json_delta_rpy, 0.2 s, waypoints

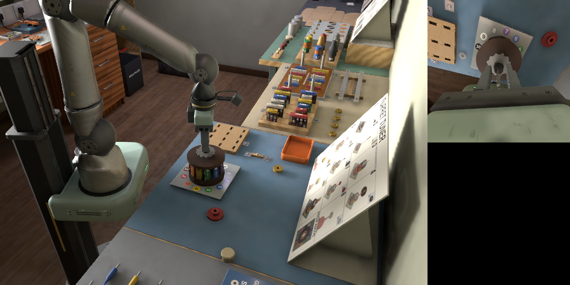R 363 -28 124, 0 1 -100, 4 -100 -1, 28. Base. Camera 433 -862 703, -5 82 -57, 100 5 -1

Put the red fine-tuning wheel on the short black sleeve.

{"arm": {"position": {"x": 0.0, "y": 0.0, "z": 11.2}}, "base": {"forward": 0.1, "left": 0.1, "turn_left": 0.0}}
